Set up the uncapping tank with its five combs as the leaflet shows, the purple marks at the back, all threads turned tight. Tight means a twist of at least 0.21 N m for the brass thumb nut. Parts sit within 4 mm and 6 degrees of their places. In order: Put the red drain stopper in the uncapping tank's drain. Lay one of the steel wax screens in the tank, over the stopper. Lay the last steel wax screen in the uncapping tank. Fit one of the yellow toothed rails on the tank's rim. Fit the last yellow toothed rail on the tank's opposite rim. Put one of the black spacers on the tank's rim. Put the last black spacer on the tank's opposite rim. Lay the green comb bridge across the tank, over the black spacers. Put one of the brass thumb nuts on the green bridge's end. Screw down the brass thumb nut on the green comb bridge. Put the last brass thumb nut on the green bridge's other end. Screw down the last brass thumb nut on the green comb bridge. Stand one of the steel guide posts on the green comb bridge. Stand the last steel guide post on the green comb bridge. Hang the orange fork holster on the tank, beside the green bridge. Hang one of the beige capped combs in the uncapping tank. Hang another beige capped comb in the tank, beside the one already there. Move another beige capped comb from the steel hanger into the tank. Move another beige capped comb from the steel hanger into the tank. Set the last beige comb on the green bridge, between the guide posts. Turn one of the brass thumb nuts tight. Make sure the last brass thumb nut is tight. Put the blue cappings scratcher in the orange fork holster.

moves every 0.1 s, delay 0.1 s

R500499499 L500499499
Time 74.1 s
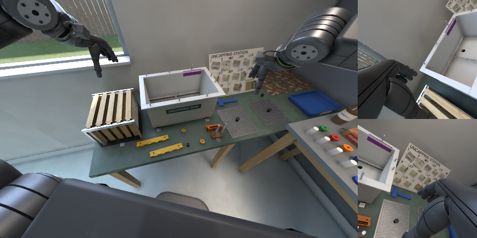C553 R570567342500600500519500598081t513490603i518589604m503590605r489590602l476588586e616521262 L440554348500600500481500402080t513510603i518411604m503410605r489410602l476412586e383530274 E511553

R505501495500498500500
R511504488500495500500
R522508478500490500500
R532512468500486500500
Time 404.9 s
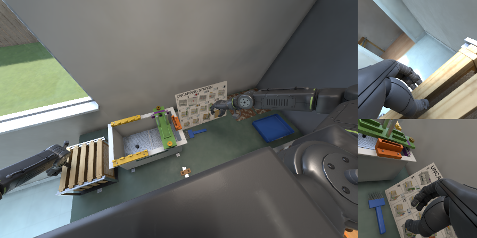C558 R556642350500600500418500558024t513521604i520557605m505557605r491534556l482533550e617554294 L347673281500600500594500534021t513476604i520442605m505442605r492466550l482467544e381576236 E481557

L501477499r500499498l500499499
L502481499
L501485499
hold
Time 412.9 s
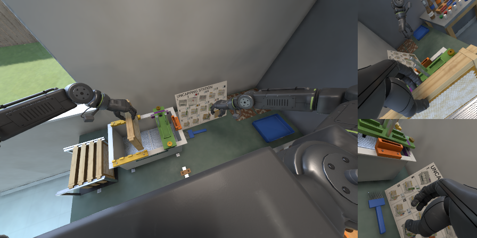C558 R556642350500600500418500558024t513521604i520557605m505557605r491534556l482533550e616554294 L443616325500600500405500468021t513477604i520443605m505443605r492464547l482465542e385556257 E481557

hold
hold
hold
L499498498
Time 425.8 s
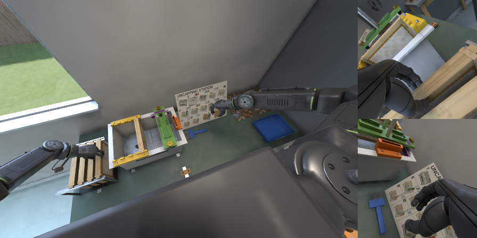C558 R556642350500600500418500558024t513521604i520557605m505557605r491534556l482533550e617554294 L388670295500600500406500467021t513477604i520443605m505443605r491466549l482467544e383579236 E481557

L501482499
hold
hold
L501497499r500499499l500499499
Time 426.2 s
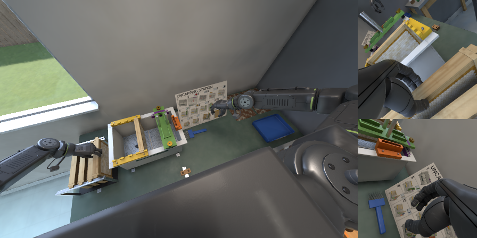C558 R556642350500600500418500558024t513521604i520557605m505557605r491534556l482533550e616554294 L387666295500600500406500467021t513477604i520443605m505443605r492466548l482466543e381577234 E481557

hold
hold
hold
hold
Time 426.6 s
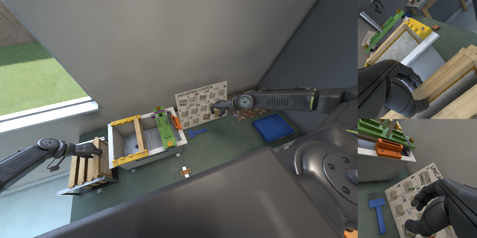C558 R556642350500600500418500558024t513521604i520557605m505557605r491534556l482533550e617554294 L388666295500600500406500467021t513477604i520443605m505443605r492465547l482465543e381577234 E481557

L502497498
hold
hold
hold
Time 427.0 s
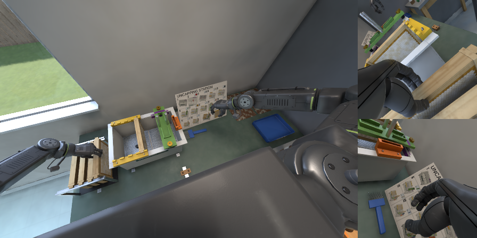C558 R556642350500600500418500558024t513521604i520557605m505557605r491534556l482533550e616554294 L388666295500600500406500467021t513477604i520443605m505443605r492465547l482465543e381577234 E481557

L501494499
L501490499
L501484499
L500478499
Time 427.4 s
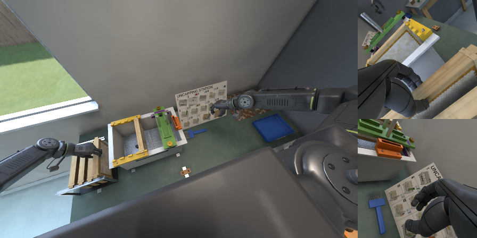C558 R556642350500600500418500558024t513521604i520557605m505557605r491534556l482533550e617554294 L388664295500600500406500467021t513477604i520443605m505443605r492465547l482465543e381576233 E481557

L500469499e492482494
L501462499e491479492
L501454499e491476488
L501448499e492476485
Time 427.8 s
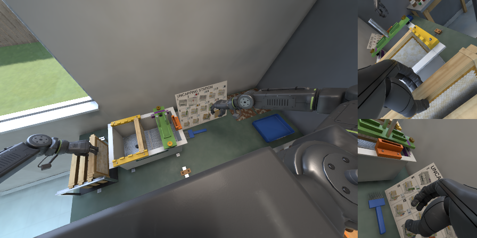C558 R556642350500600500418500558024t513521604i520557605m505557605r491534556l482533550e617554294 L388653295500600500406500467021t513477604i520443605m505443605r492465547l482465543e378569229 E481557

L502442500e493476484
L505440501e494477486
L514442506e496482491
L524445513e497484499
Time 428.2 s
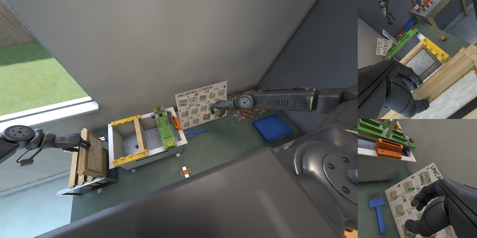C558 R556642350500600500418500558024t513521604i520557605m505557605r491534556l482533550e616554294 L389633296500600500406500467021t513477604i520443605m505443605r492465547l482465543e376561223 E481557

L535449519e499488508
L540452522e500489514
L544454524e501489518
L546458524
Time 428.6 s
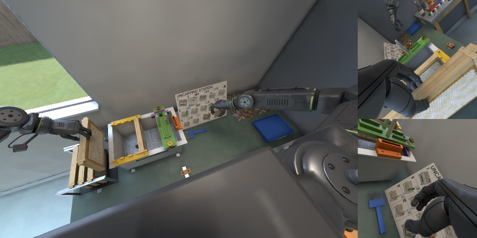C558 R556642350500600500418500558024t513521604i520557605m505557605r491534556l482533550e616554294 L402616304500600499406500467021t513477604i520443605m505443605r492465547l482465543e375557227 E481557

L549466526
L552477528
L553488528
L550497527501500500500e512502540
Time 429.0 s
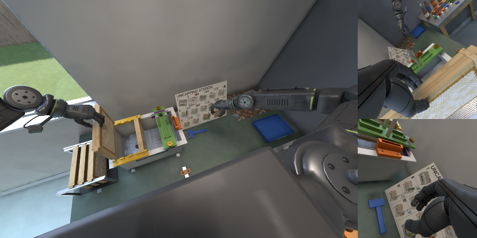C558 R556642350500600500418500558024t513521604i520557605m505557605r491534556l482533550e616554294 L420608314500600499406499467021t513477604i520443605m505443605r492465547l482465543e377555239 E481557

L543505523e513503537
L534510518e512505530
L521514510e509507520
L509515503e505506510
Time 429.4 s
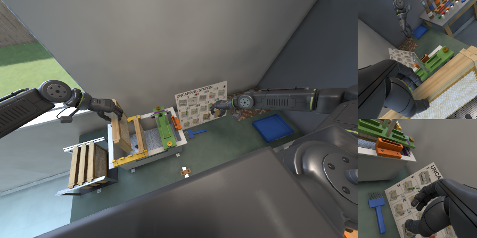C558 R556642350500600500418500558024t513521604i520557605m505557605r491534556l482533550e616554293 L433612321499600499406499467021t513477604i520443605m505443605r492465547l482465543e381557249 E481557

L502511499
L499506497
L499501498
hold
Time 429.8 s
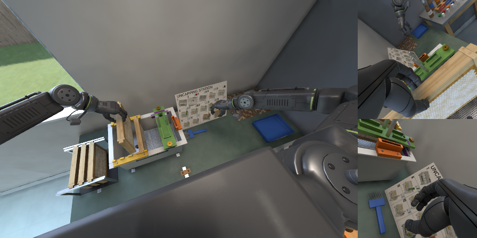C558 R556642350500600500418500558024t513521604i520557605m505557605r491534556l482533550e616554294 L434616322500600500406500467021t513477604i520443605m505443605r492465547l482465543e382559250 E481557

hold
hold
hold
hold
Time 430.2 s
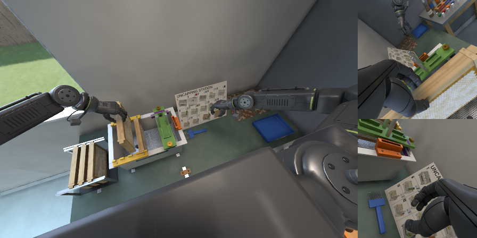C558 R556642350500600500418500558024t513521604i520557605m505557605r491534556l482533550e616554294 L433616322500600500406500467021t513477604i520443605m505443605r492465547l482465543e381559250 E481557

hold
hold
L499496498
hold
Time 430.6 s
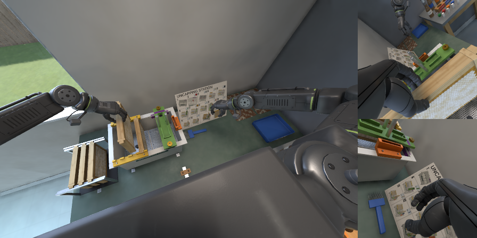C558 R556642350500600500418500558024t513521604i520557605m505557605r491534556l482533550e616554294 L433616322500600500406500467021t513477604i520443605m505443605r492465547l482465543e381559250 E481557

hold
hold
L500497498
L499498497500501500500
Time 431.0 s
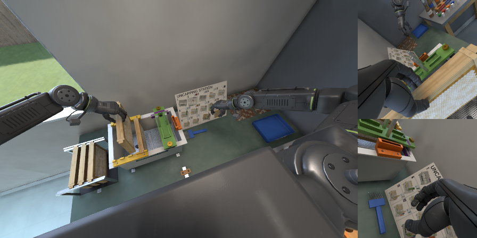C558 R556642350500600500418500558024t513521604i520557605m505557605r491534556l482533550e616554294 L433616322500600500406500467021t513477604i520443605m505443605r492465547l482465543e381558249 E481557

L498499497
L498500497
L498502497
L499503497
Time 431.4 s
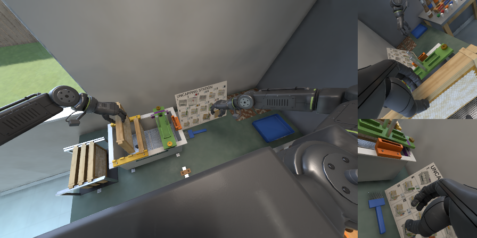C558 R556642350500600500418500558024t513521604i520557605m505557605r491534556l482533550e616554294 L432617321500600500405500468021t513477604i520443605m505443605r492465547l482465543e381559249 E481557

L499504498
L500505498
L500504498
L500502498
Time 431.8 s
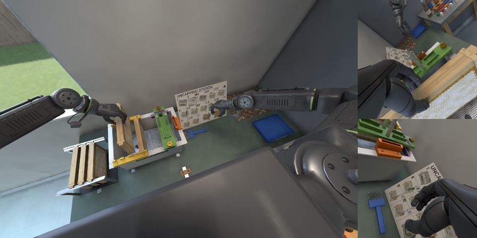C558 R556642350500600500418500558024t513521604i520557605m505557605r491534556l482533550e616554294 L432619321500600500405500468021t513477604i520443605m505443605r492465547l482465543e381560249 E481557

L500500499
hold
L500498498
hold
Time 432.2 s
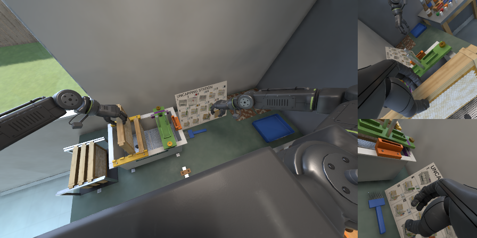C558 R556642350500600500418500558024t513521604i520557605m505557605r491534556l482533550e616554294 L432620321500600500405500468021t513477604i520443605m505443605r492465547l482465543e382561249 E481557

hold
L501499498
L501502499
L501507499
